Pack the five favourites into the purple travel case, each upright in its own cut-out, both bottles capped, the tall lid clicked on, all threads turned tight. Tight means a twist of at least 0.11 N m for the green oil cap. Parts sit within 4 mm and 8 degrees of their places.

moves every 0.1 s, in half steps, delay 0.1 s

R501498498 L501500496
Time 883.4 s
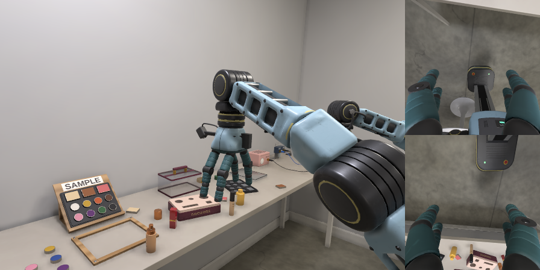C509 R610563445500600500439500421112t519434631i519566631m481566631r481434631e682535446 L518549388500600500561500579112t519566631i519434631m481434631r481566631e556527329

R501496498 L501496498
R501488498e498488500 L501488498e499490502
R501474496e498474500 L501476498e499476502
R501460496e498458500 L501460496e498460500
R501446496e498448499 L501446496e499454504
R500434498e496440499 L501434496e501452512
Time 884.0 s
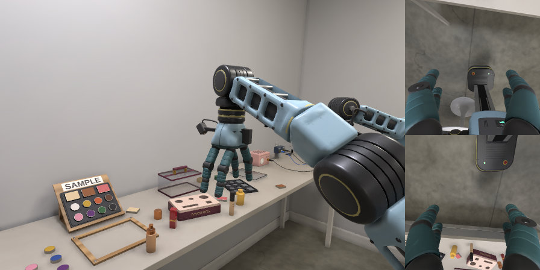C509 R610559445500600500439500421112t519434631i519566631m481566631r481434631e682530446 L518545388500600500561500579112t519566631i519434631m481434631r481566631e556521330

R500430498e493438497 L501432498e502452516
R500434498e496440499 L501436498e501450512
R501440498e498442500 L501442498e499448506
R501444498e498444500 L501444496e499446502
R501444496e498444500 L501444496e500446502
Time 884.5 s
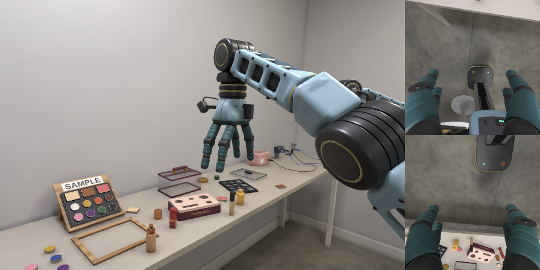C509 R610547446500600500439500421112t519434631i519566631m481566631r481434631e681520445 L518533388500600500561500579112t519566631i519434631m481434631r481566631e556513331

R501442496e498444500 L501444496e501446504
R499442496e498444500 L501444496e499448504
R500442498e498444500 L501444496e499448504
R500444498e498444500 L501444496e499448504
R501446498e498444500 L501446496e499448502
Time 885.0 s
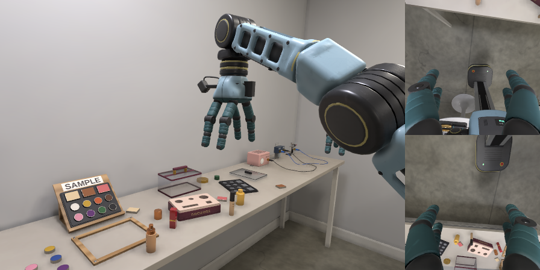C509 R610535445500600500439500421112t519434631i519566631m481566631r481434631e681508445 L518521388500600500561500579112t519566631i519434631m481434631r481566631e556501331

R501446496e498446500 L501446498e499448502
R501444496e498444500 L501444498e499448502
R501442496e498442500 L501444498e499446502
R501444498e498442500 L501446496e498444500
R501450498e500446502 L501452496e498442492
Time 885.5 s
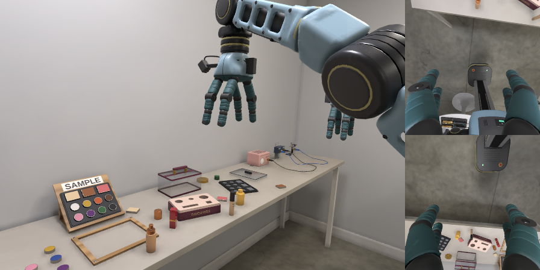C509 R610524445500600500439500421112t519434631i519566631m481566631r481434631e681497445 L518510388500600500561500579112t519566631i519434631m481434631r481566631e556490331

R501462498e501456504 L501462496e497446488
R501476498e500470502 L501476496
Re498486500
L501496496
hold
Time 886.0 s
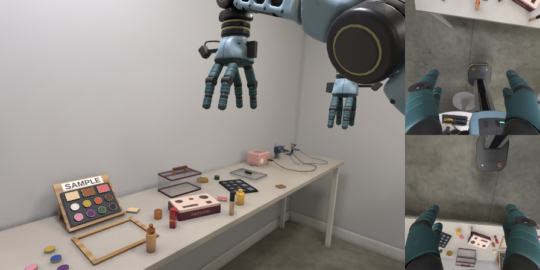C509 R610517446500600500439500421112t519434631i519566631m481566631r481434631e682489446 L518503388500600500561500579112t519566631i519434631m481434631r481566631e556480329

hold
R501498496
hold
hold
B503498500
B508494499
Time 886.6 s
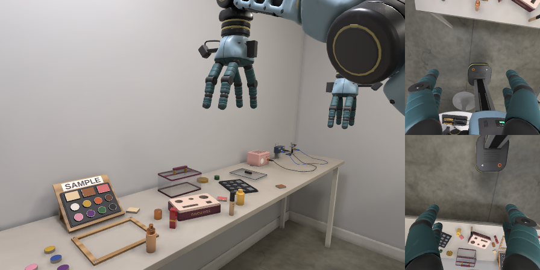C509 R610517446500600500439500421112t519434631i519566631m481566631r481434631e682489446 L518503388500600500561500579112t519566631i519434631m481434631r481566631e556481330

B513489498
B517485498
B522482498
B526478497
B530475496
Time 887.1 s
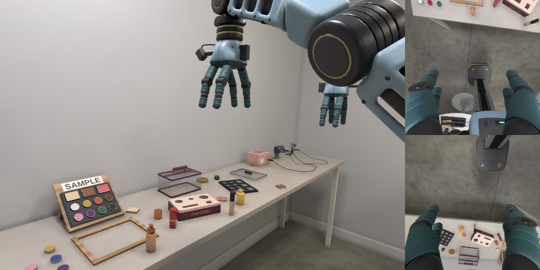C509 R608517457500600500438500421112t519434631i519566631m481566631r481434631e680489455 L516503400500600500562500579112t519566631i519434631m481434631r481566631e554481340

B534472496
B538469496
B542465496
B545463495
B548461494
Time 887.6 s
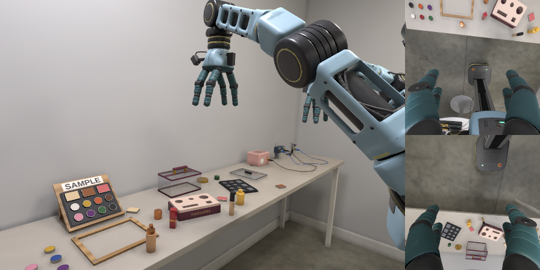C509 R605517482500600500437500422112t519434631i519566631m481566631r481434631e677489479 L511503427500600500563500578112t519566631i519434631m481434631r481566631e548481365

B550458494
B552456494
B554455494
B555454494
B556453494
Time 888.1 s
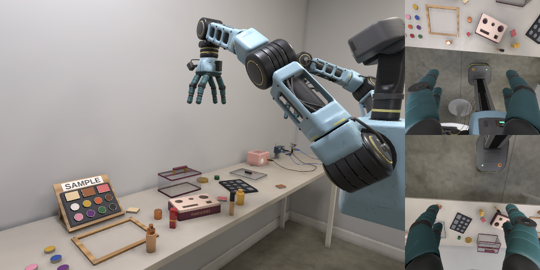C509 R600517519500600500435500424112t519434631i519566631m481566631r481434631e672489512 L506503466500600500564500576112t519566631i519434631m481434631r481566631e541481402

B557453494
B557453494
B557453493
B556453493
B555454494
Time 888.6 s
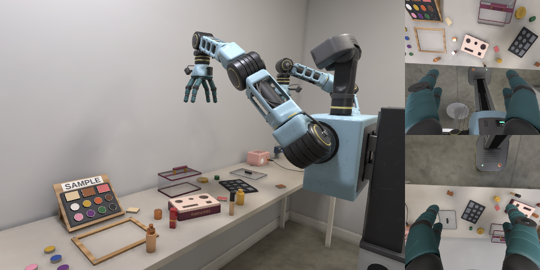C509 R596517559500600500434500425112t519434631i519566631m481566631r481434631e668489550 L500503508500600500566500575112t519566631i519434631m481434631r481566631e535481443

B554455494
B552457494
B550459494
B547461495
B545463495
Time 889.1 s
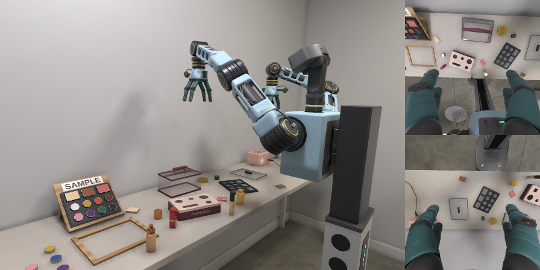C509 R593517596500600500432500427112t519434631i519566631m481566631r481434631e665489586 L496503547500600500568500573112t519566631i519434631m481434631r481566631e529480482

B541466496
B538469496
B534472496
B530475496
B525478497
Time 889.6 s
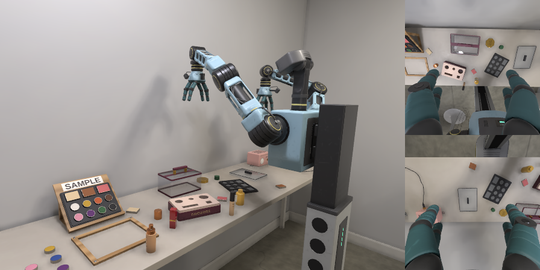C509 R592517623500600500431500428112t519434631i519566631m481566631r481434631e663489613 L494503576500600500569500572112t519566631i519434631m481434631r481566631e525480511

B521482498
B517486498
B512490499
B507494499
hold
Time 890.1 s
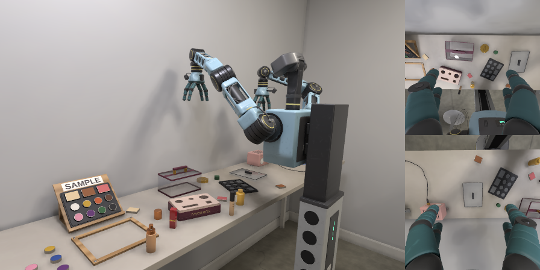C509 R591517636500600500430500428112t519434631i519566631m481566631r481434631e662489627 L493503589500600500570500572112t519566631i519434631m481434631r481566631e524480525

hold
hold
hold
hold
hold
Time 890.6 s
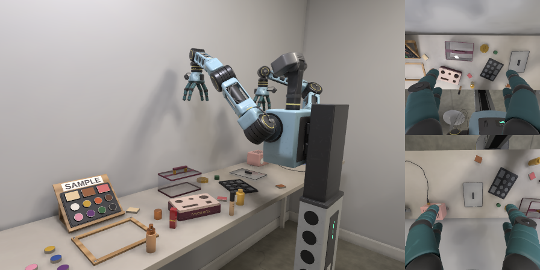C509 R591517635500600500430500428112t519434631i519566631m481566631r481434631e662489627 L493503589500600500570500572112t519566631i519434631m481434631r481566631e524480526

hold
hold
L503504495500498500500t500499500i500501500m500501500r500499500
L512526505500490500500t500488500i500512500m500512500r500488500
L522554515500482500500e479502480
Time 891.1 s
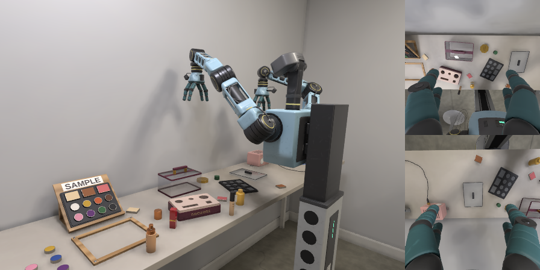C509 R591517635500600500430500428112t519434631i519566631m481566631r481434631e662489627 L493503589500600500569500572112t519565631i519435631m481435631r481565631e524480526

L533584527500472500500t500489500i500511500m500511500r500489500e472504476
L543606535502464500500t500489500i500511500m500511500r500489500e467512481
L548616538502460500500t500489500i500511500m500511500r500489500e471518492
L553622541502458500500t500489500i500511500m500511500r500489500e479522505
L551622541502458500500t500489500i500511500m500511500r500489500e479530515
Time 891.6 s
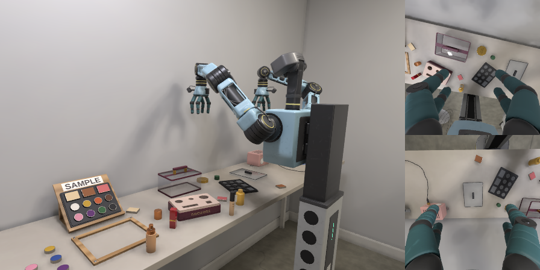C509 R591517635500600500430500428112t519434631i519566631m481566631r481434631e662489628 L500522596500600499552501586076t519545631i519453632m481453632r481547631e519481523

L551624541502458500500t500489500i500511500m500511500r500489500e486530526
L551624541502458500500t500496500i500509500m500509500r500490500
L551624541502458500500t500496500i500505500m500505500r500495500
L551624541502458500500i500501499m500501499r500499499e496544546
L551622541502458500500t500491498i500510498m500510498r500490498e499550549
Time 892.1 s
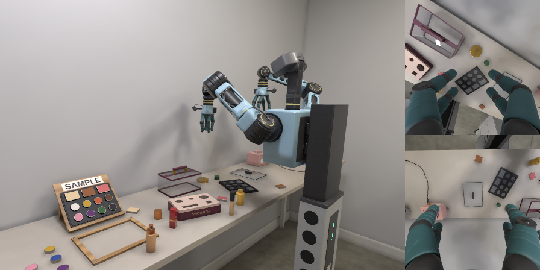C509 R591517636500600500430500428112t519434631i519566631m481566631r481434631e662489627 L511548605500600499524501597053t519534631i519465632m481465632r481535632e517487528

L551622541502458500500t500499500i500501500m500501500r500499500
L549624542502458500500
L549624542502458500500i500497501m500497501e512566559
L549624542502458500500i500499500m500499500e515576562
L551624541502458500500e516586558
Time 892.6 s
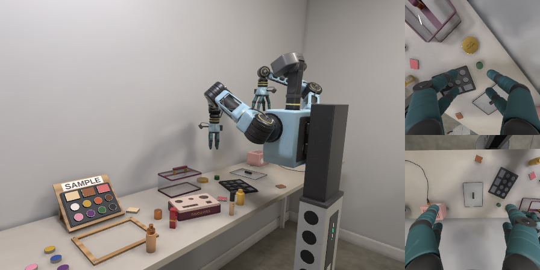C509 R591517636500600500430500428112t519434631i519566631m481566631r481434631e662489627 L521574614500600500494500600049t519532631i519467631m481467631r481533631e519498539

L548622540502458500500e517596556
L546618538502460501500e518606549
L541614534502466501500e522604542
L530604524502474501500e520598532
L520588514502482500500e518582523
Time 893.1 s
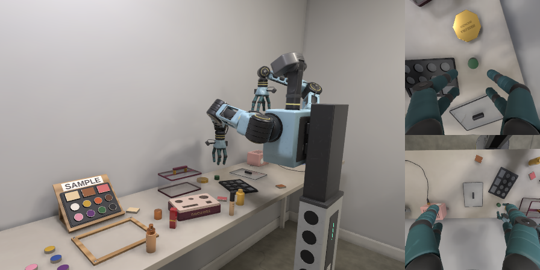C509 R591517636500600500430500428112t519434631i519566631m481566631r481434631e662489627 L531600623500600500466500594049t519533631i519467631m481467631r481533631e523521551

L510558506e511556512
hold
L500508498
hold
hold
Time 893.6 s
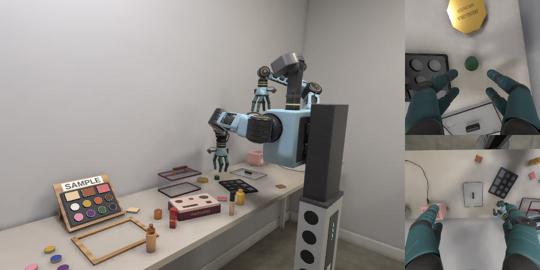C509 R591517636500600500430500428112t519434631i519566631m481566631r481434631e662489627 L532608624500600500462500592049t519533631i519467631m481467631r481533631e524527552

hold
hold
L499498496
L499496494
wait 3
L498520492500500502500
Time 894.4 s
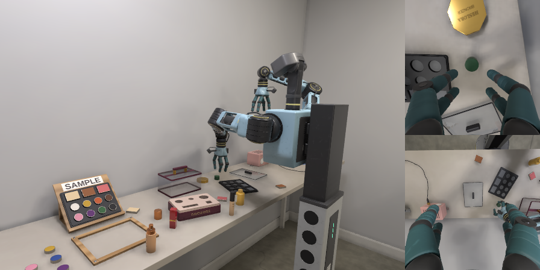C509 R591517636500600500430500428112t519434631i519566631m481566631r481434631e662489627 L532608624500600500462500592049t519533631i519467631m481467631r481533631e524527552

L496542491
L498558490
L496558493e504550501
L499542494
L499522494500500500500
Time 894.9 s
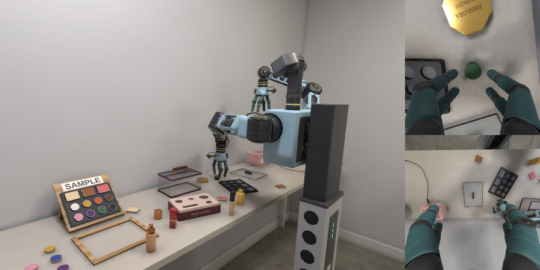C509 R591517636500600500430500428112t519434631i519566631m481566631r481434631e662489627 L532616623500600500462500592049t519533631i519467631m481467631r481533631e524532552

hold
hold
hold
R503528503e502524518 L500502500t500494500i500506500m500506500r500494500
R505558511e507548531 L500504500t500488500i500512500m500512500r500488500
R509592520e517568539 L500506500t500487500i500512500m500512500r500488500
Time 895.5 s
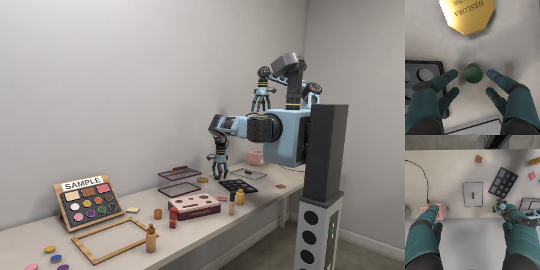C509 R591517636500600500430500428112t519434631i519566631m481566631r481434631e662490628 L531618623500600500462500592047t519531632i519468631m481468631r481532631e524535552

R512614526 Lt500498499i500502499m500502499r500497499
R513626528 L501500498t500493498i500510497m500510497r500489497
R513630528 Lt500486494i500522492m500521492r500479492
R513632528 Lt500478491i500532486m500531486r500469486
R513632528 Lm500524488
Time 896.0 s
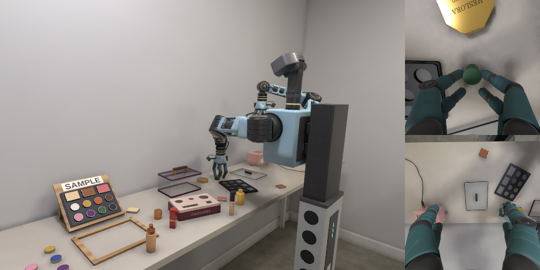C509 R593540641500600500430500428112t519434631i519566631m481566631r481434631e667504634 L532619623500600500462500592026t519521630i519478630m481484629r481515629e525535552

R515632527 Lt500479492i500532485m500514493r500486493
R515632527e516564508 L501496496
R515632527e514562507 L510478489500492500500
R513630528e512558505 L522458480500480500500
R512616526 L545444465500460500500
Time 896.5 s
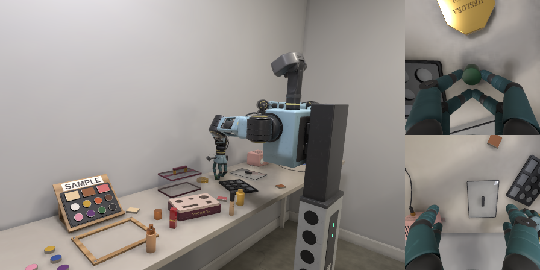C509 R596568648500600499430500428112t519434631i519566631m481566631r481434631e671517637 L532618623500600500461500592025t519519630i519478630m481495625r481506626e524535552

R511596522 L568442449500442500500
R507560513 L585444435500426498500
R505530505 L596448426500416498500
L599452423498410499500
L600452421498408499500
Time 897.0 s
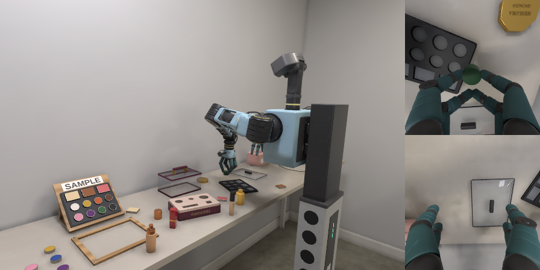C509 R598586652500600499430500428112t519434631i519566631m481566631r481434631e673523637 L547607612499600501424499565025t519519630i519478630m481495625r481506626e520517548

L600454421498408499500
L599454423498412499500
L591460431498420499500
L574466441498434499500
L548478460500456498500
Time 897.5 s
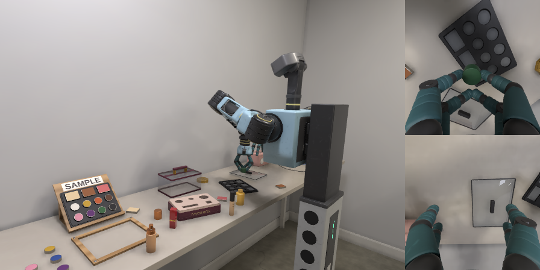C509 R598586652500600500430500428112t519434631i519566631m481566631r481434631e673523637 L565598599499600500401499514025t519519630i519478630m481495625r481506626e524505547

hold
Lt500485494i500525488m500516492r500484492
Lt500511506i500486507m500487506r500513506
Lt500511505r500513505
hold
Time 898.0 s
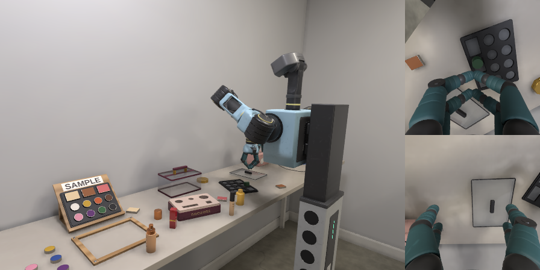C509 R598586652500600500430500428112t519434631i519566631m481566631r481434631e672523637 L571596594500600500400500495000t519508627i519495626m481494627r481507627e526501546

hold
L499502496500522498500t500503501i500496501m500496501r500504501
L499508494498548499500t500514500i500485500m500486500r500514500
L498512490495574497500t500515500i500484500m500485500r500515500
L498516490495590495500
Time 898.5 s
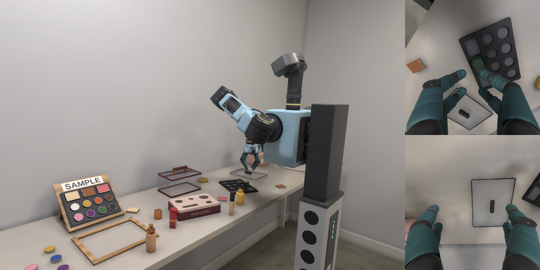C509 R598586652500600500430500428112t519434631i519566631m481566631r481434631e673523637 L571596594500600500400500505026t519521632i519479631m481479631r481521631e525502546

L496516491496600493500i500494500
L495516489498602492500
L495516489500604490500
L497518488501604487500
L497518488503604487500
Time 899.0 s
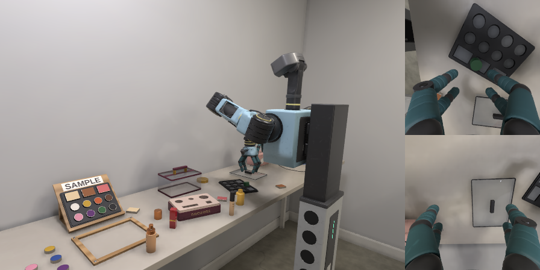C509 R598586652500600500430500428112t519434631i519566631m481566631r481434631e673523637 L570599593504600495426506567049t519533631i519467631m481467631r481533631e520509546

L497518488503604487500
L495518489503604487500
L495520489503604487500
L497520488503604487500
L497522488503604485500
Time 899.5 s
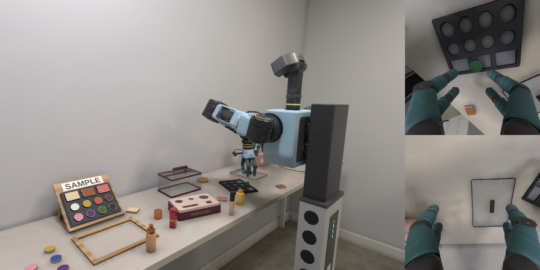C509 R598586652500600500430500428112t519434631i519566631m481566631r481434631e673523637 L570603591509599492491509599049t519533631i519467631m481467631r481533631e516517545

L497522488501604485500
L497524488501604487500
L497526488503604487500
L499532488503600487500
L501536487502584489500
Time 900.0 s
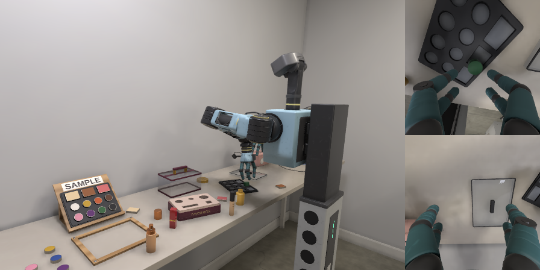C509 R598586652500600500430500428112t519434631i519566631m481566631r481434631e673523637 L569608589510598486561505579049t519533631i519467631m481467631r481533631e514525545

L501540487502564491500
L502530489501538494500
L501516494501518498500
L501506496
hold
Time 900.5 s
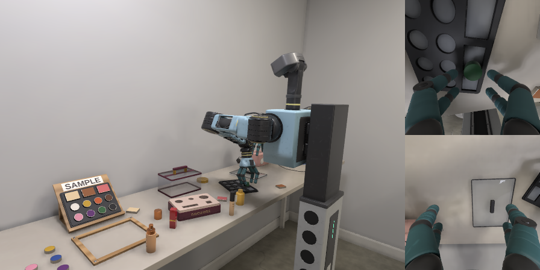C509 R598586652500600500430500428112t519434631i519566631m481566631r481434631e673523637 L569615587509598482589500547049t519533631i519467631m481467631r481533631e515531546

hold
hold
Rt500512500i500488500m500488500r500512500 L500504498503500503500t500488500i500512500m500512500r500488500
L500508500504500507500
Rt500511500i500489500m500489500r500511500 L502508500t500488500i500512500m500512500r500488500
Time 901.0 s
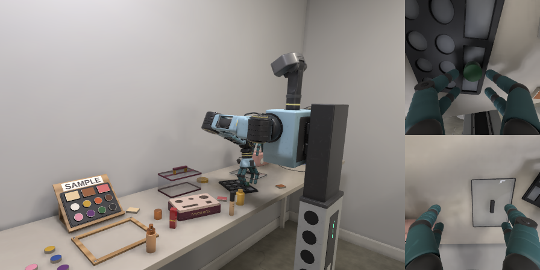C509 R598586652500600500430500428103t519441632i519560632m481560632r481440632e673523637 L569616587508598483589501546039t519527631i519472632m481472631r481528631e515531546

Rt500510499i500490499m500490499r500510499 Lt500497499i500506499m500506499r500495499
Rt500511500i500490500m500490500r500510500 Lt500491497i500515495m500514495r500487496
R500500492499502502500t500511500i500489500m500489500r500511500 Lt500484493i500527488m500524489r500477490
R501504471492516510500t500501500i500499500m500499500r500501500 Lt500480491i500532484m500527486r500473487
R505512441482534519500t500506500i500490500m500490500r500510500 Li500531485m500518490r500482490
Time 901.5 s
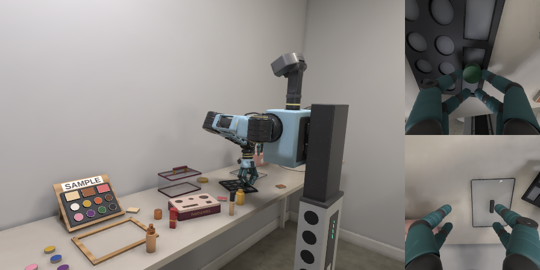C509 R598587652499600499430499429071t519457631i519545631m481545631r481455631e673523637 L569616587506599484589502546025t519520630i519479631m481494625r481507626e516530547

R508518412465554525500t500504500i500496500m500496500r500504500 Lt500479492i500533484m500514493r500486493
R509524391451566526500 L501496496502498500500
R505528382440572524500t500505499i500493499m500493499r500507499 L503478495502486501500e500480500
R501530381434574524500t500513498i500480497m500480497r500520497 L506456492503468505500
R493530383429572521500t500499500i500499500m500499500r500501500 L514440489504444509500
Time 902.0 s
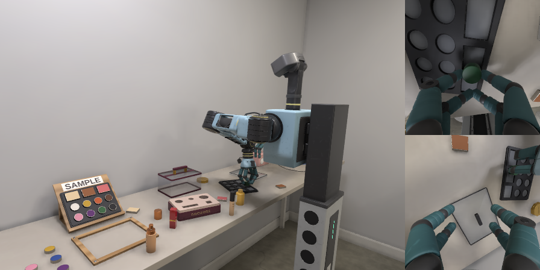C509 R599591633478595476411471466058t519463631i519537631m481537631r481463631e684531630 L570615587506599485587502550025t519520630i519479631m481495626r481506626e516530547

R486530388425570520500i500505500m500505500r500495500e546518452 L519436485507422511500
R479530394422568516500e533500465 L523440482509410512500
R475530401419566513500e522486480 L524444482509404512500
R468530407418564511500e504484499 L524450482509402512500t500480493i500532485m500513493
R463532412416560512500e486486520 L524454482507402513500
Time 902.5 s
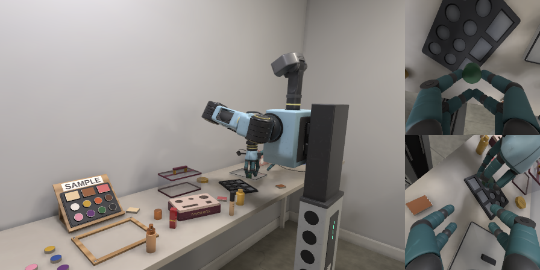C509 R594597610449569449414459530061t519461631i519538631m481538631r481462631e692535621 L574603585504600494547504588025t519520630i519479631m481495626r481506626e515519545

R456534420414558510500e464498539 L523458482508410508500
R452536427413554506500 L519466485508424506500t500481493i500531486m500512494r500488494
R455536439418542503500 L512478489505450503500t500482493i500530487m500510494r500489494
R459532450430530500500 Lt500483494i500528488m500509495r500490495
R472522470452518499500 Lt500484494i500527488m500508495r500491495
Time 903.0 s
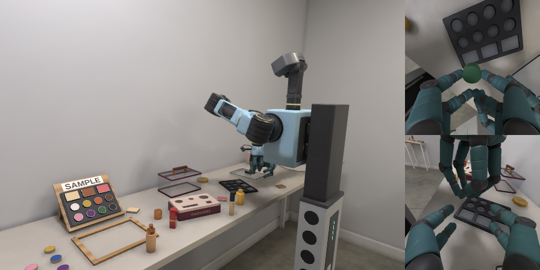C509 R584602595426531441435488575062t519461631i519539631m481539631r481461631e685535628 L578596582500600500495500600025t519520630i519478631m481495626r481506626e518509545

R484512483 Li500527489m500508496r500492496
R494504491492504500500 Li500526489m500507496
hold
hold
hold
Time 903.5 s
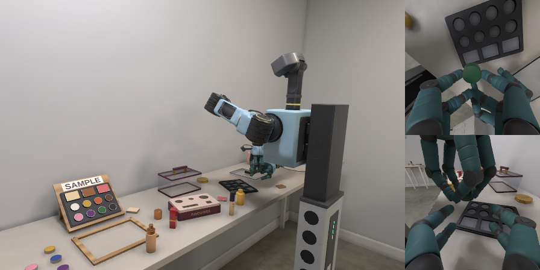C509 R582604592422522441440500580062t519461631i519539631m481539631r481461631e678538633 L578595582500600500493500600025t519520630i519478631m481495626r481506626e519509545

B499503500
B495512500
Li500527489m500508496r500491496 B489525500
B484538501
B480547501
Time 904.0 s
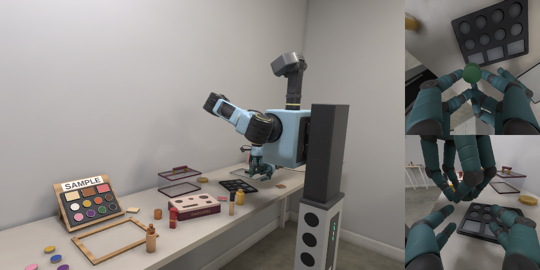C509 R579605586422522441439500580062t519461631i519539631m481539631r481461631e676538628 L575596576500600499493501600025t519520630i519478631m481495626r481506626e516509539

R498498492 B477553501
B476556501
B477555501
B479550500
B482542500
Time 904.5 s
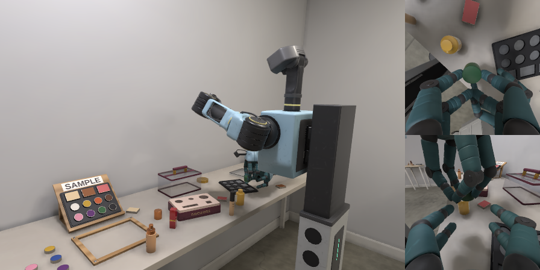C509 R567604555423523441439500579062t519461631i519539631m481539631r481461631e665538600 L563595546500600500492500600025t519520630i519478631m481495626r481506626e505509511

B486532501
B492519501
hold
L503500505
hold
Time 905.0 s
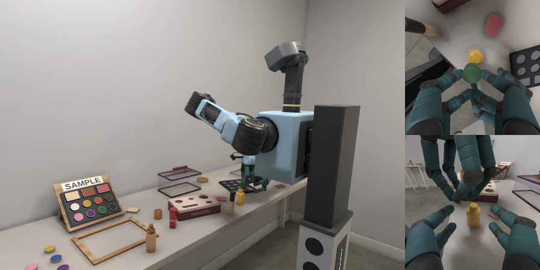C509 R562604543423523441439500579062t519461631i519539631m481539631r481461631e659538586 L558595533501600500492500600025t519520630i519478631m481495626r481506626e500509496

hold
hold
hold
hold
hold
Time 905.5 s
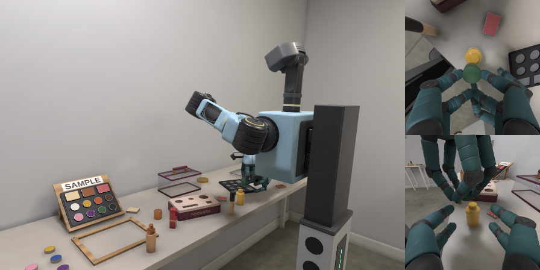C509 R563604544423523441439500579062t519461631i519539631m481539631r481461631e659538586 L559595534500600500492500600025t519520630i519478631m481495626r481506626e500509496

Lt500485495m500507496r500492496
hold
hold
R514514509 L494496501500478500500
R525528517 L489492507500456500500
